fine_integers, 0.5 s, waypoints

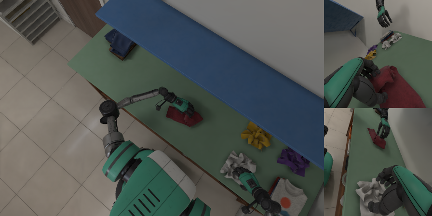R 368 -334 141, -1 -1 -100, 50 87 -1, 56, tips 15 12 124, 21 82 125, 4 82 125, -12 82 122, -28 84 109. L 515 107 47, 4 -46 -89, -9 88 -46, 50, tips 15 -14 124, 21 -79 125, 4 -80 125, -13 -80 122, -27 -82 109. Base. Camera 195 48 1219, 21 17 -96, 61 -79 0
36771,-33417,14087,-8075,-30289,170,5563,1498,1163,12419,2096,8222,12522,371,8229,12480,-1242,8232,12168,-2755,8435,10913,51532,10656,4722,-1539,30277,-7451,5010,1510,-1437,12440,2077,-7933,12547,428,-7960,12527,-1262,-8015,12169,-2749,-8242,10899,0,0,0

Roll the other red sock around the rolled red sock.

36806,-33265,14064,-8074,-30292,170,5553,1531,1106,12407,2089,8187,12474,365,8255,12484,-1266,8249,12144,-2807,8410,10937,50567,13255,7793,-2713,30843,-3814,5094,1489,-1441,12451,2073,-7952,12548,431,-7974,12530,-1259,-8036,12171,-2704,-8263,10884,16,-11,1
